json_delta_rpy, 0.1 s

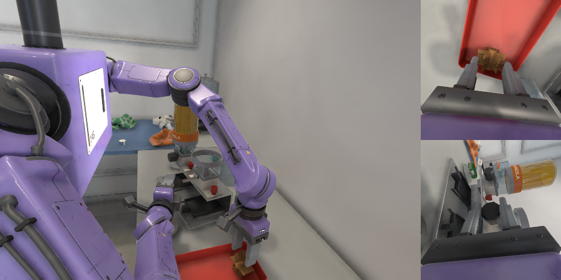R 300 102 140, 24 97 0, 0 0 100, 33. L 472 -130 71, 1 -2 -100, -28 96 -3, 46. Base. Camera 253 -525 538, 24 90 -36, 97 -22 8

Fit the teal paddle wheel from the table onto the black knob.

{"right": {"grip": 0.00}, "left": {"position": {"x": 2.2, "y": 9.8, "z": 18.2}}}
